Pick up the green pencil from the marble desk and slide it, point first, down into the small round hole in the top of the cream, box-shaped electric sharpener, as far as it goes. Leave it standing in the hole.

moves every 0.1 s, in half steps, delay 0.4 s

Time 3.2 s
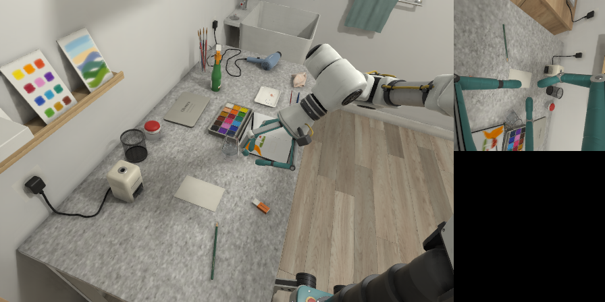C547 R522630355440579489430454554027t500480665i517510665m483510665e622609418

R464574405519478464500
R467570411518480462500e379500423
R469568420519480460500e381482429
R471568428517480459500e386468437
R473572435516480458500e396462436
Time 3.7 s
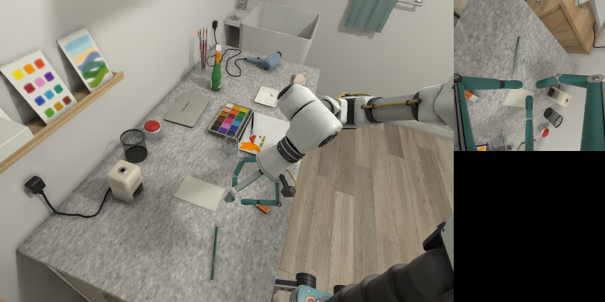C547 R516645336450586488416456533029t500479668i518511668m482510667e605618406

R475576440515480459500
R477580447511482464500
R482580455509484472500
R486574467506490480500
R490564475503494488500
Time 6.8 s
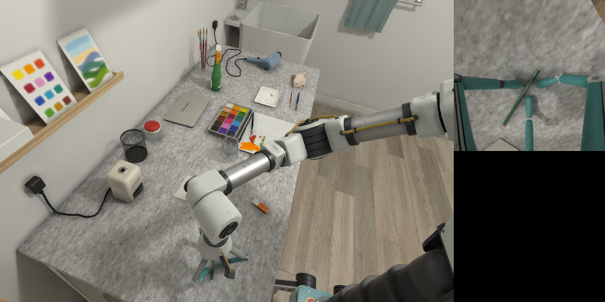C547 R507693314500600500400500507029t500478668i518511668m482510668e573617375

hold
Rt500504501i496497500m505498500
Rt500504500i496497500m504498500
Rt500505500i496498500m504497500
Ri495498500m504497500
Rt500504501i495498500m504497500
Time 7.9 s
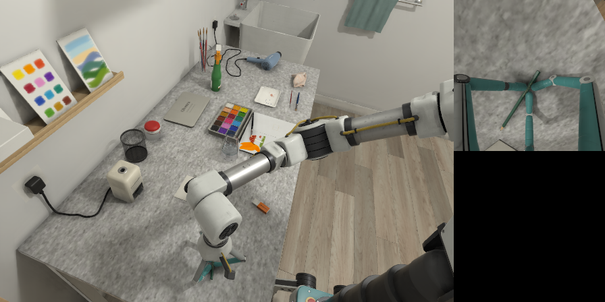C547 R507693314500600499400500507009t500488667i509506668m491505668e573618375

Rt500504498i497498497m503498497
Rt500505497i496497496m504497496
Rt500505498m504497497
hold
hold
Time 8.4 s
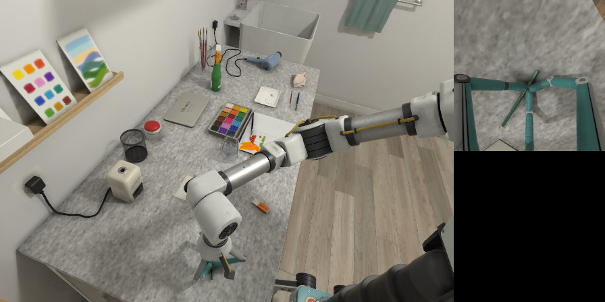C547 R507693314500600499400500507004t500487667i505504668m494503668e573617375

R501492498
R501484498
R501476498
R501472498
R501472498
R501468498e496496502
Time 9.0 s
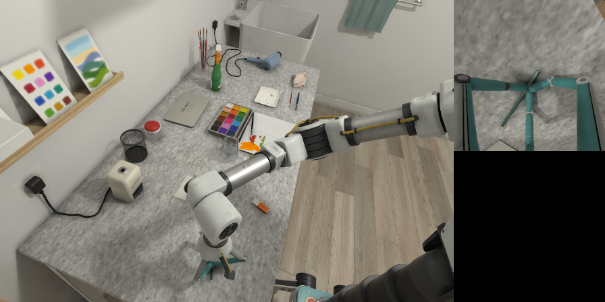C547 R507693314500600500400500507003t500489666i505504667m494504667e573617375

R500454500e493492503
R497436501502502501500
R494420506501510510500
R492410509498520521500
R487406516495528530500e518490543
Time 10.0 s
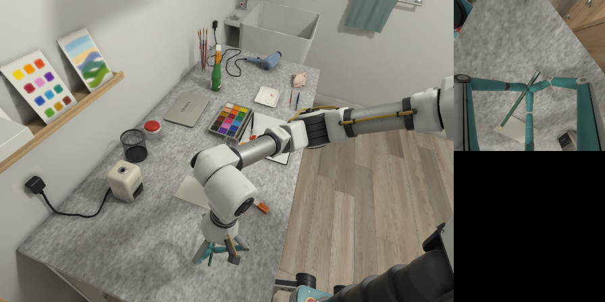C547 R504669316485599498403486520003t500489666i505504667m494504667e573613383

R456420538486532536500e526498536
R453422539484530535500e530502531
R448426543481530536500
R444428545481528536500
R442432548479528536500
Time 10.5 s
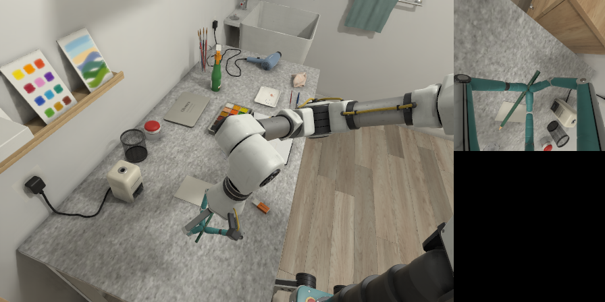C547 R496653322463593497415467541003t500489666i505504667m494504667e577611390

R438434550479526536500
R437438552477526535500e535512523
R434442553476524537500
R434448553474524536500
R432450556473522537500
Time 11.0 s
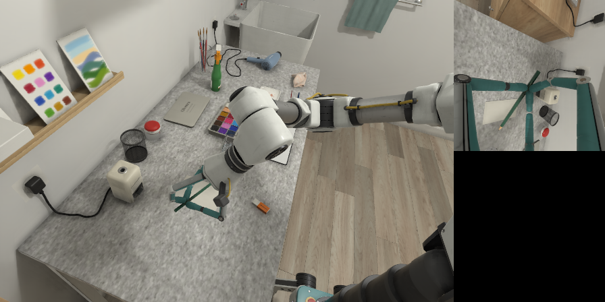C547 R481636333438579495438455565003t500489666i505504667m494504667e583611397

R432456553471520536500
R431460555471520536500e534526499
R431466555470518535500e532530492
R431468555469516537500
R432476553469514537500
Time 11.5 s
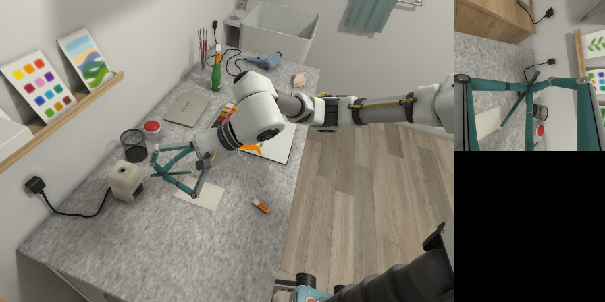C547 R466624345420560494462457581003t500489666i505504667m494504667e590614399

R432480553467514536500
R433486552467512536500
R434492550467510536500
R437498549466508537500
R440502544465506535500
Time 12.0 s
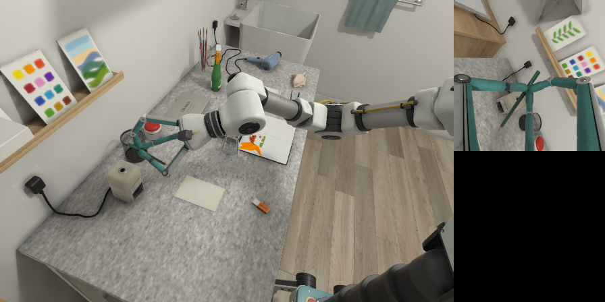C547 R452617355408539493479468592003t500489666i505504667m494504667e594619398

R448508540466506533500e490508482
R454510534471504529500e484500487
R461512530479504522500
R465512527487502516500
R478508519493502510500
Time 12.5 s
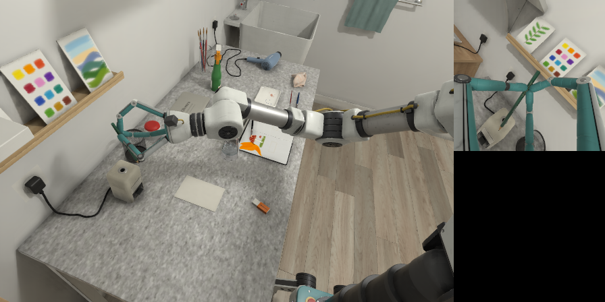C547 R436615366401512492491490599003t500489666i505504667m494504667e594623393

hold
hold
R501496496
R501496496
hold
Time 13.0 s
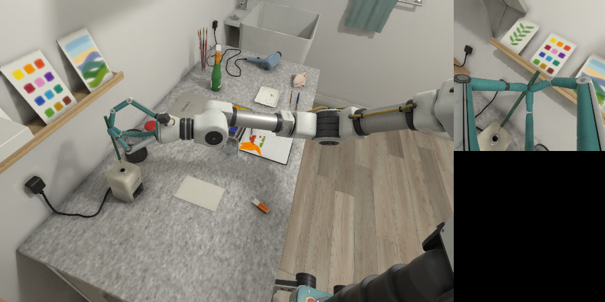C547 R430617372400500493493500600003t500489666i505504667m494504667e591620393

R501502496
R502514494503500502500
R502526494505500503500
R502534494507500504500
R503532495
R502528497
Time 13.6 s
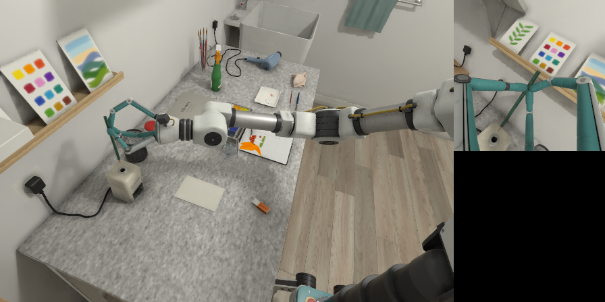C547 R429618372400500493493499600003t500489666i505504667m494504667e590620393

R502522497
R502520497
R502518497
R502520497
R502520497
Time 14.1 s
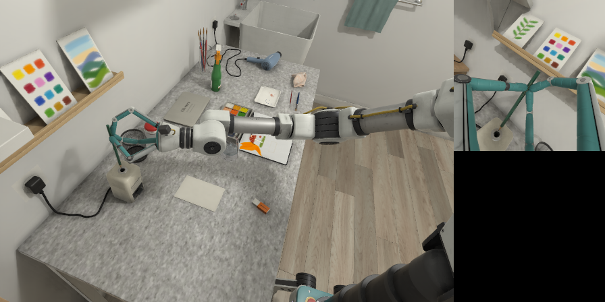C547 R429624372400498493493497600003t500489666i505504667m494504667e590620393

R502522497
R502524497
R502524497
R502524497
R502520497
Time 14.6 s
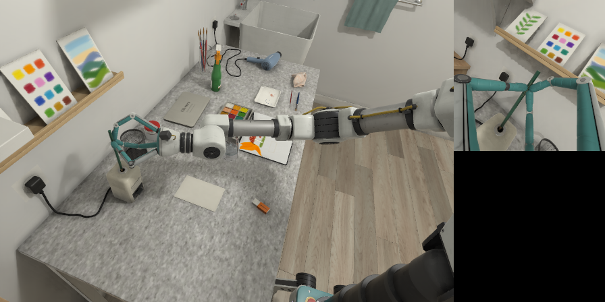C547 R430629372400498493493497600003t500489666i505504667m494504667e590620393

R502514497
R502512497
R501510498
R502508497
R502506497
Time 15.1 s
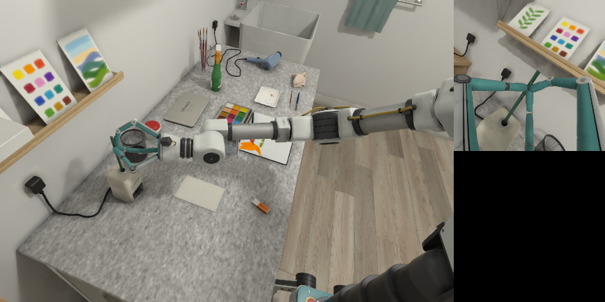C547 R430634372400498493493497600003t500489666i505504667m494504667e589620392

hold
hold
hold
hold
hold
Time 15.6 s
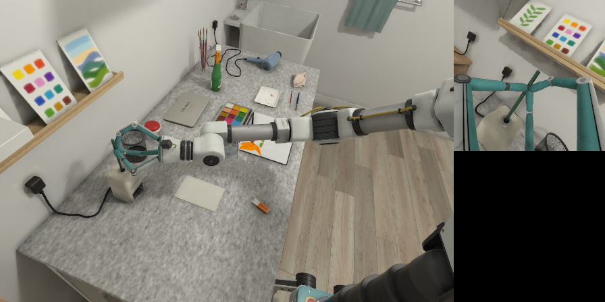C547 R430636372400498493493497600003t500489666i505504667m495504667e589620392

Rt500499503i499499502m501499502
R501498498t500485517i514507518m486508518
Rt500460530i534519528m466519528
Rt500458526i540522525m460522525
Rt500473513
Rt500488504i516509505m484509505
hold
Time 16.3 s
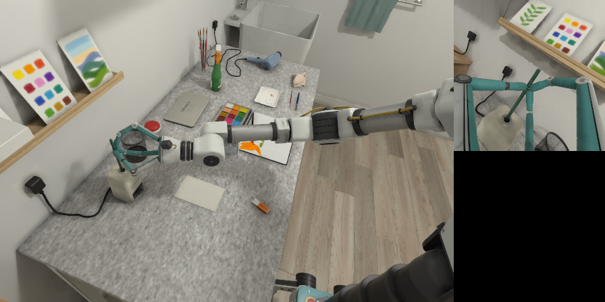C547 R430637371400498493493497600010t500485673i508505673m492505673e589620392

Ri504503501m496503501
Rt500499500
hold
hold
hold
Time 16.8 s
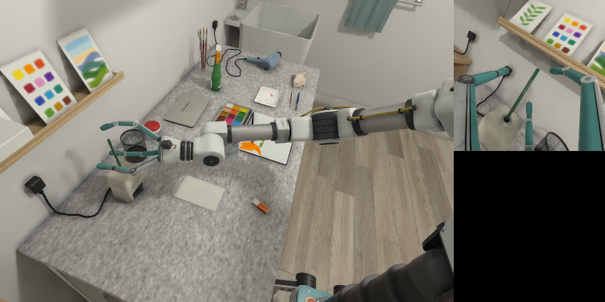C547 R430636372400498493493497600108t500440700i552530700m448530700e589620392

R502496497
R505494496
R514494497
R524492499
R542490499
R562484500
R584480503
R605474504
R608472504
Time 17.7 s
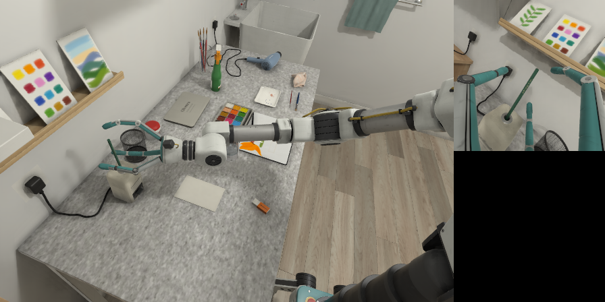C547 R432636372400498493493497600108t500439700i552530700m448530700e591621392

R600472504
R580476502
R557482501
R534488499
hold
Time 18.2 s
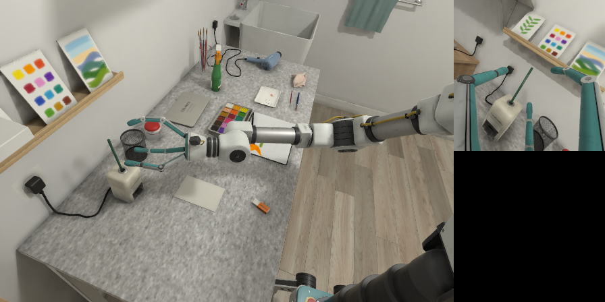C547 R450632373400499493494497600108t500439700i552530700m448530700e608629394

R507496497
hold
hold
hold
hold
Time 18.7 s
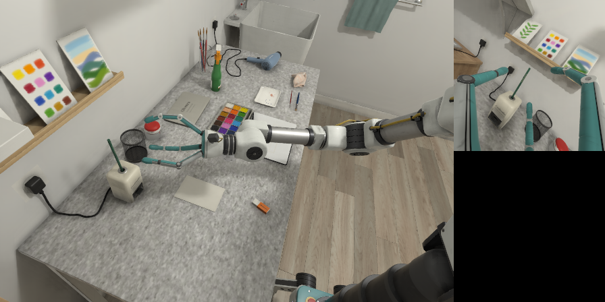C547 R459629374400498493493497600108t500439700i552530700m448530700e620632395

hold
hold
hold
hold
hold
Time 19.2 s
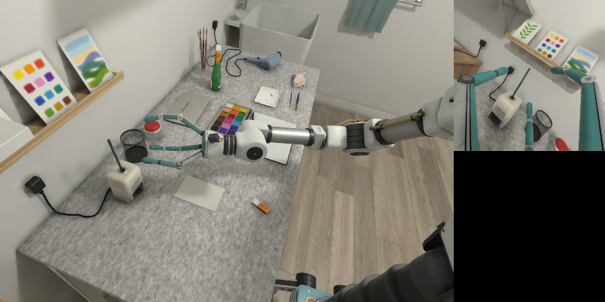C547 R459630374400498493493497600108t500439700i552530700m448530700e620632395

hold
hold
hold
hold
hold
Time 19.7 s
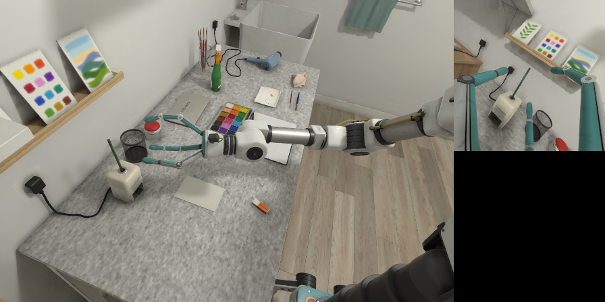C547 R459630374400498493493497600108t500439700i552530700m448530700e620632395

done
